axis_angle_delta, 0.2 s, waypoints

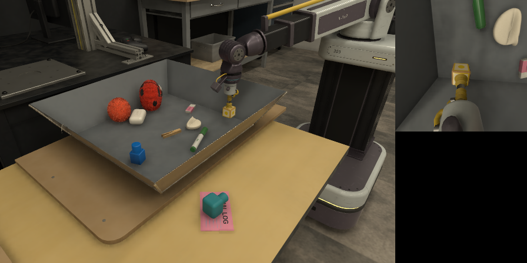R 629 -227 73, 0 0 -100, 31 -95 0, 0. Camera 1387 268 519, -65 -55 -52, -64 77 -1

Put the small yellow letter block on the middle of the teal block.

position: 1.5 1.3 10.0; rotation: -0.35 -0.93 -0.08 10.9
